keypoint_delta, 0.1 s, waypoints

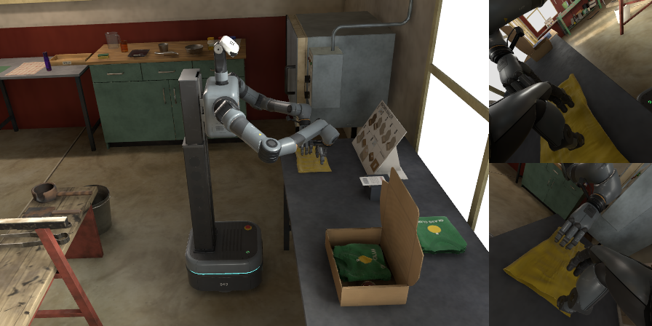R 353 1143 2087, 0 100 4, -5 -4 100, 52, tips 17 12 123, 27 81 124, 6 81 124, -16 81 121. L 278 1167 2239, 0 100 -1, -6 1 100, 55, tips 17 -11 124, 27 -82 125, 6 -82 125, -16 -82 121. Base. Camera 1210, -2 48 87, 100 4 0

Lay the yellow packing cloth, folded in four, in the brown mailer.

R510490505499500495501500505t500499500i500500500m500500500r500500500 L480500470504500496496500504t500500500i500500500m500500500r500500500 B500500500
